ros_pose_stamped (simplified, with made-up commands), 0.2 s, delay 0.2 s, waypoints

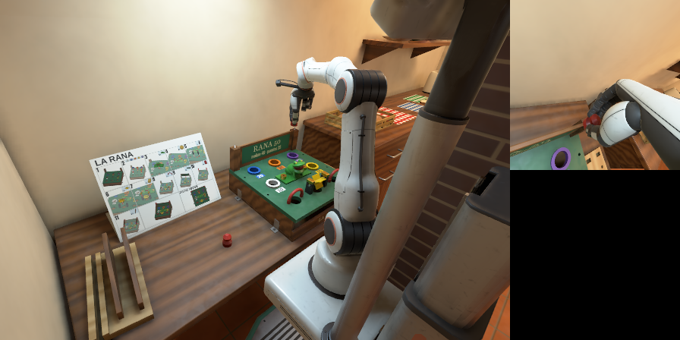R 640 -391 280, 2 -6 -100, 71 -71 5, 16, tips 21 50 176, 33 85 177, 9 89 178, -15 61 79, -31 60 72. Base. Camera -142 527 705, 64 -56 -52, -63 -77 5
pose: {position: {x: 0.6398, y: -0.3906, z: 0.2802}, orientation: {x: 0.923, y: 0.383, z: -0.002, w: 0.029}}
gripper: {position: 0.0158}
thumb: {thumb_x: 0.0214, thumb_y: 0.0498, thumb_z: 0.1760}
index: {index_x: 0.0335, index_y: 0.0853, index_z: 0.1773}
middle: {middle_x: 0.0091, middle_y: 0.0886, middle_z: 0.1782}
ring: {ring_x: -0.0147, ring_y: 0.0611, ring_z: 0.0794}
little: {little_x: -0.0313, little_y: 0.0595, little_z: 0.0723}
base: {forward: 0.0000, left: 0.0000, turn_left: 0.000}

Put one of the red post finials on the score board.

pose: {position: {x: 0.6490, y: -0.4110, z: 0.2702}, orientation: {x: 0.924, y: 0.381, z: 0.001, w: 0.035}}
gripper: {position: 0.0008}
thumb: {thumb_x: 0.0235, thumb_y: 0.0716, thumb_z: 0.1681}
index: {index_x: 0.0317, index_y: 0.0753, index_z: 0.1741}
middle: {middle_x: 0.0082, middle_y: 0.0741, middle_z: 0.1718}
ring: {ring_x: -0.0151, ring_y: 0.0616, ring_z: 0.0790}
little: {little_x: -0.0302, little_y: 0.0585, little_z: 0.0729}
base: {forward: -0.0001, left: -0.0001, turn_left: 0.001}
